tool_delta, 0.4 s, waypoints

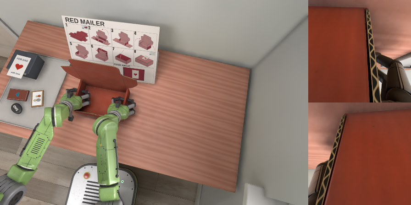R -133 963 297, 20 73 65, -97 5 25, 5, tips 20 -14 129, 18 7 124, -18 8 126, -18 -13 131. L -353 962 341, 13 74 65, -98 0 20, 5, tips 18 12 129, 18 -9 125, -18 -9 126, -18 12 130. Base. Camera 981, 1 96 29, 100 -1 0

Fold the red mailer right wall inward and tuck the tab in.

R504502499492496501495t499511492i500493497m500485492r500522485 L502499503501495501495t500490493i499507495m499517489r499479485 B500500500
